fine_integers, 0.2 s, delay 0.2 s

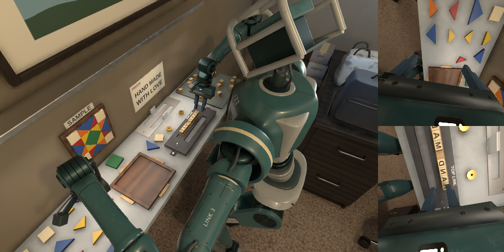R 344 -131 72, 1 24 -97, 100 3 2, 26. L 335 484 164, 1 0 -100, 99 -16 1, 110. Base. Camera -19 585 802, 35 -59 -73, -87 -50 -1
34418,-13084,7175,-20662,-21294,-2746,2598,33535,48422,16384,23884,20321,115,11000,0,0,0

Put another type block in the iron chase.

33321,-25158,7029,-20942,-21920,-1746,2598,33519,48411,16418,23890,20328,127,11000,-8,5,0
